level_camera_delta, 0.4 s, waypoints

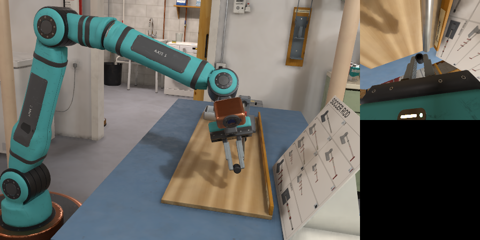R 172 365 840, 18 83 -52, 97 -25 -6, 18. Camera 1264, 2 29 96, 100 -6 0

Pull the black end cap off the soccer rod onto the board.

R465529477498464518482
